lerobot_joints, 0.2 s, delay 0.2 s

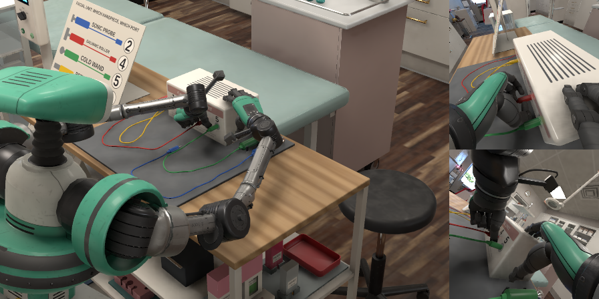R joints 70 9 -30 52 101 -45 -68, 740 23 97, 39 64 -66, 33 57 75, 96, tips 15 -12 123, 21 106 124, 4 106 125, -13 107 122, -28 104 102. L joints 90 12 -73 65 27 -102 132, 709 114 57, 48 -7 -88, -15 -99 -1, 9, tips 16 -30 106, 18 -63 108, 7 -44 65, -10 -42 57, -22 -41 51. Torso joints 180. Base. Camera -636 -996 1037, 68 52 -52, 60 -80 -2
{"right_j1.pos": 69.7, "right_j2.pos": 9.0, "right_j3.pos": -29.8, "right_j4.pos": 51.9, "right_j5.pos": 100.7, "right_j6.pos": -44.8, "right_j7.pos": -67.7, "right_grip.pos": 100, "right_thumb_x.pos": 15.0, "right_thumb_y.pos": -12.3, "right_thumb_z.pos": 123.0, "right_index_x.pos": 21.1, "right_index_y.pos": 105.6, "right_index_z.pos": 123.9, "right_middle_x.pos": 3.7, "right_middle_y.pos": 106.3, "right_middle_z.pos": 125.2, "right_ring_x.pos": -12.9, "right_ring_y.pos": 106.7, "right_ring_z.pos": 121.6, "right_little_x.pos": -28.1, "right_little_y.pos": 104.4, "right_little_z.pos": 102.2, "left_j1.pos": 90.3, "left_j2.pos": 12.2, "left_j3.pos": -73.0, "left_j4.pos": 64.7, "left_j5.pos": 27.1, "left_j6.pos": -101.8, "left_j7.pos": 132.4, "left_grip.pos": 9, "left_thumb_x.pos": 16.4, "left_thumb_y.pos": -30.1, "left_thumb_z.pos": 105.5, "left_index_x.pos": 17.7, "left_index_y.pos": -63.1, "left_index_z.pos": 107.8, "left_middle_x.pos": 6.6, "left_middle_y.pos": -44.3, "left_middle_z.pos": 64.9, "left_ring_x.pos": -10.3, "left_ring_y.pos": -42.3, "left_ring_z.pos": 56.7, "left_little_x.pos": -22.0, "left_little_y.pos": -41.2, "left_little_z.pos": 51.3, "t1.pos": 180.1, "forward.pos": 0.0, "left.pos": 0.0, "turn_left.pos": 0.0}

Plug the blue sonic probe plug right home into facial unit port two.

{"right_j1.pos": 70.1, "right_j2.pos": 9.0, "right_j3.pos": -30.7, "right_j4.pos": 50.5, "right_j5.pos": 99.9, "right_j6.pos": -45.6, "right_j7.pos": -67.3, "right_grip.pos": 92, "right_thumb_x.pos": 14.9, "right_thumb_y.pos": -12.0, "right_thumb_z.pos": 123.1, "right_index_x.pos": 21.3, "right_index_y.pos": 91.7, "right_index_z.pos": 127.8, "right_middle_x.pos": 4.6, "right_middle_y.pos": 84.8, "right_middle_z.pos": 126.3, "right_ring_x.pos": -13.0, "right_ring_y.pos": 106.6, "right_ring_z.pos": 121.6, "right_little_x.pos": -28.1, "right_little_y.pos": 104.3, "right_little_z.pos": 102.2, "left_j1.pos": 92.0, "left_j2.pos": 12.8, "left_j3.pos": -74.2, "left_j4.pos": 65.4, "left_j5.pos": 29.1, "left_j6.pos": -101.9, "left_j7.pos": 132.5, "left_grip.pos": 12, "left_thumb_x.pos": 17.4, "left_thumb_y.pos": -27.1, "left_thumb_z.pos": 106.5, "left_index_x.pos": 17.3, "left_index_y.pos": -64.4, "left_index_z.pos": 107.6, "left_middle_x.pos": 6.6, "left_middle_y.pos": -43.4, "left_middle_z.pos": 73.8, "left_ring_x.pos": -10.3, "left_ring_y.pos": -40.1, "left_ring_z.pos": 65.5, "left_little_x.pos": -21.1, "left_little_y.pos": -38.8, "left_little_z.pos": 58.3, "t1.pos": 178.7, "forward.pos": 0.0, "left.pos": 0.0, "turn_left.pos": 0.0}
